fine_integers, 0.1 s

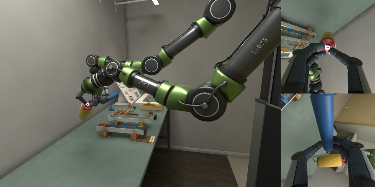R 647 -316 280, -37 62 -69, -43 55 72, 22, tips 0 -21 144, 12 18 146, -12 18 146. L 696 -178 307, 41 -56 -72, 90 35 24, 9, tips 0 12 141, 12 -17 146, -12 -12 144. Base. Camera 470 563 507, -3 -97 -23, -100 4 -4
64677,-31634,28025,8449,-26035,-11312,2156,0,-2076,14425,1152,1806,14593,-1151,1772,14629,69551,-17785,30708,14434,19085,-2768,926,0,1170,14136,1151,-1736,14558,-1152,-1196,14387,0,0,0

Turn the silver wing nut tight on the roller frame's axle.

64598,-31587,27959,8540,-26074,-11440,680,0,978,12858,1151,-743,13411,-1152,-872,13396,69184,-16931,31637,13914,19409,-3258,1432,0,1619,14386,1151,-1800,14612,-1152,-1646,14537,3,-19,0
